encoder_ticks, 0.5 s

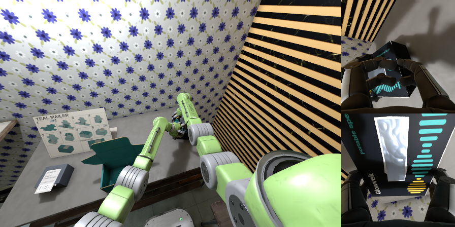R joints 8 44 20 26 27 -96 -49, 711 -293 878, 18 -6 -98, 34 94 0, 126, tips 18 -78 143, 18 76 144, -18 76 144, -18 -77 144. L joints -32 23 31 40 54 -80 0, 564 -247 897, 13 -64 -75, -60 55 -57, 0, tips 1 5 149, 18 -11 108, -18 -12 108, -18 11 108. Torso joints 733. Base. Camera 112 -24 1583, 69 -20 -70, -28 -96 0
2135,2549,2280,2349,2351,955,1495,126,18,-78,143,18,76,144,-18,76,144,-18,-77,144,1683,2313,2406,2507,2661,1140,2046,0,1,5,149,18,-11,108,-18,-12,108,-18,11,108,733,0,0,2048

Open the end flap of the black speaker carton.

2136,2551,2273,2343,2352,957,1496,123,19,-63,148,18,54,150,-18,46,152,-18,-43,152,1715,2291,2429,2523,2683,1104,2039,0,-2,-5,144,18,-11,108,-18,-12,108,-18,11,109,733,0,0,2048
